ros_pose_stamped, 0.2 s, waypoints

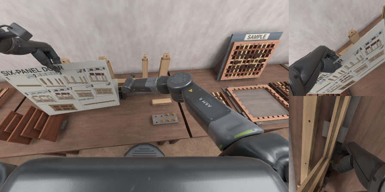R 529 210 73, 34 86 -39, 4 -43 -90, 12, tips 15 28 124, 15 66 126, 6 43 74, -10 40 66, -22 39 60. L 394 372 410, 0 0 -100, -100 -2 0, 0, tips 16 -41 125, 22 -54 125, 5 -52 125, -12 -50 121, -28 -51 109. Base. Head 0 55. Camera 63 3 676, 57 0 -82, 0 -100 0
right_pose: {position: {x: 0.5286, y: 0.2097, z: 0.0727}, orientation: {x: -0.831, y: 0.075, z: -0.154, w: 0.530}}
right_gripper: {position: 0.0119}
right_thumb: {thumb_x: 0.0148, thumb_y: 0.0278, thumb_z: 0.1243}
right_index: {index_x: 0.0152, index_y: 0.0661, index_z: 0.1256}
right_middle: {middle_x: 0.0061, middle_y: 0.0433, middle_z: 0.0743}
right_ring: {ring_x: -0.0100, ring_y: 0.0405, ring_z: 0.0662}
right_little: {little_x: -0.0217, little_y: 0.0391, little_z: 0.0597}
left_pose: {position: {x: 0.3943, y: 0.3720, z: 0.4099}, orientation: {x: 0.713, y: -0.701, z: 0.000, w: 0.003}}
left_gripper: {position: 0.0000}
left_thumb: {thumb_x: 0.0158, thumb_y: -0.0405, thumb_z: 0.1246}
left_index: {index_x: 0.0220, index_y: -0.0538, index_z: 0.1252}
left_middle: {middle_x: 0.0049, middle_y: -0.0516, middle_z: 0.1254}
left_ring: {ring_x: -0.0122, ring_y: -0.0499, ring_z: 0.1213}
left_little: {little_x: -0.0276, little_y: -0.0513, little_z: 0.1087}
base: {forward: 0.0000, left: 0.0000, turn_left: 0.000}
head: {pan: -0.001, tilt: 0.958}

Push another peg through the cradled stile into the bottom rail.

right_pose: {position: {x: 0.4994, y: 0.1759, z: 0.0893}, orientation: {x: -0.844, y: 0.084, z: -0.120, w: 0.516}}
right_gripper: {position: 0.0147}
right_thumb: {thumb_x: 0.0149, thumb_y: 0.0262, thumb_z: 0.1243}
right_index: {index_x: 0.0151, index_y: 0.0676, index_z: 0.1256}
right_middle: {middle_x: 0.0057, middle_y: 0.0435, middle_z: 0.0740}
right_ring: {ring_x: -0.0100, ring_y: 0.0405, ring_z: 0.0663}
right_little: {little_x: -0.0215, little_y: 0.0391, little_z: 0.0598}
left_pose: {position: {x: 0.3944, y: 0.3713, z: 0.4112}, orientation: {x: 0.713, y: -0.701, z: 0.000, w: 0.002}}
left_gripper: {position: 0.0002}
left_thumb: {thumb_x: 0.0151, thumb_y: -0.0665, thumb_z: 0.1126}
left_index: {index_x: 0.0200, index_y: -0.0394, index_z: 0.1188}
left_middle: {middle_x: 0.0050, middle_y: -0.0432, middle_z: 0.1206}
left_ring: {ring_x: -0.0121, ring_y: -0.0463, ring_z: 0.1191}
left_little: {little_x: -0.0271, little_y: -0.0505, little_z: 0.1086}
